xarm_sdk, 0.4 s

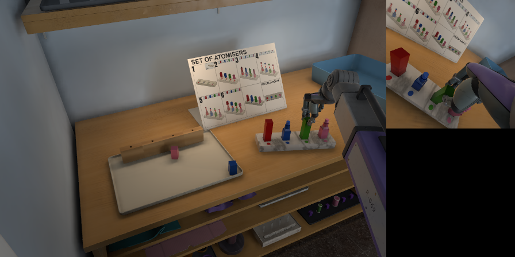R 531 -508 907, 1 1 -100, 78 -62 0, 18, tips 15 29 122, 23 62 123, 6 63 122, -8 28 65, -17 31 57. Base. Camera 170 331 1466, 63 -52 -57, -66 -75 -5
arm.set_servo_cartesian([530.7, -508.3, 907.2, 180.0, -1.0, 51.4])
arm.set_gripper_position(169)
arm.move_thumb(14.8, 29.1, 121.9)
arm.move_index(23.4, 62.3, 122.8)
arm.move_middle(6.0, 62.9, 122.4)
arm.move_ring(-7.9, 28.4, 64.5)
arm.move_little(-16.9, 31.1, 56.6)
base.move(0.0, 0.0, 0.0)

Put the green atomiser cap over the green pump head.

arm.set_servo_cartesian([529.9, -508.2, 908.2, 180.0, -1.0, 51.4])
arm.set_gripper_position(104)
arm.move_thumb(15.4, 31.1, 121.4)
arm.move_index(23.5, 61.9, 122.8)
arm.move_middle(6.1, 62.6, 122.5)
arm.move_little(-16.3, 31.1, 57.3)
